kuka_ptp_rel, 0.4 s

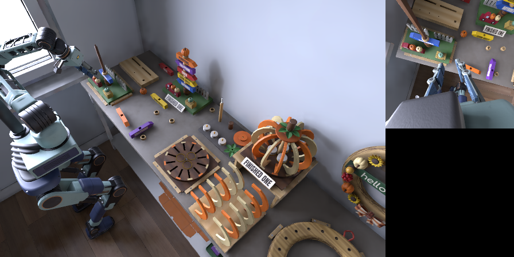R joints -103 77 -135 137 66 91 -75, 337 133 229, 43 3 -90, 49 -85 21, 36. Torso joints 222. Base. Camera 95 -972 1053, 39 49 -78, 77 -63 -1

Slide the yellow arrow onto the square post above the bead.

PTP_REL {A1 4.68, A2 -6.76, A3 1.88, A4 -3.40, A5 -8.94, A6 -3.93, A7 -17.30}
